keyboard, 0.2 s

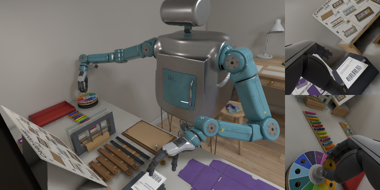R -465 556 1224, 0 100 -1, -24 -1 -97, 23, tips 15 28 124, 24 65 125, 6 65 125. L 31 549 471, -41 88 -24, 76 48 44, 96, tips 15 12 123, 21 -106 124, 4 -106 125. Base. Camera 1496, -3 46 89, 100 8 0

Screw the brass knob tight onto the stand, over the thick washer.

R> a2 f2 w2 x15
